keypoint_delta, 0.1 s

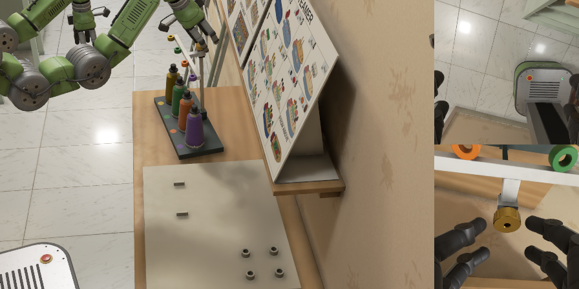R -22 848 1584, 44 87 24, -46 -1 89, 40, tips 18 -28 147, 18 28 147, -18 28 147, -18 -27 147. L -423 1017 1823, 0 100 0, 38 0 -92, 126, tips 18 74 147, 18 -74 147, -18 -74 147, -18 74 147. Base. Camera 1144, 1 61 79, 100 -1 0

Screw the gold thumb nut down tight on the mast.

R509498500488507505465510501t500500500i500500500m500500500r500500500 L500500500 B500500500
